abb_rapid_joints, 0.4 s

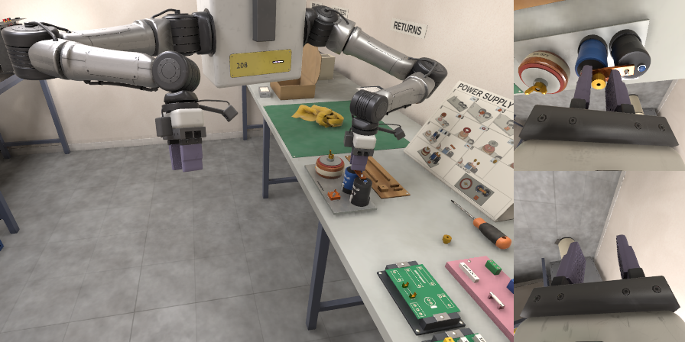R joints 94 68 -97 124 -113 78 -43, 485 -329 1110, 40 -8 -91, 90 24 37, 46. L joints 61 44 -81 121 -113 90 134, 410 168 962, 0 0 -100, 86 -51 0, 23. Torso joints 503. Base. Camera 1048 -411 1429, -79 33 -52, 38 92 0
T_ROB_R: MoveAbsJ [94.3,67.6,-97.4,124.4,-113.4,77.9,-43.1], vmax, fine, tool0;
T_ROB_R: g_MoveTo 46.1;
T_ROB_L: MoveAbsJ [61.5,44.5,-81.4,120.6,-113.0,89.9,133.7], vmax, fine, tool0;
T_ROB_L: g_MoveTo 22.8;
Set_torso [502.7];
Set_base [0.0,0.0,0.0];

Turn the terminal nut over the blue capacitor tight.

T_ROB_L: MoveAbsJ [61.5,44.5,-81.5,120.6,-113.0,89.9,132.8], vmax, fine, tool0;
T_ROB_L: g_MoveTo 0.0;
Set_base [-0.1,0.0,0.0];
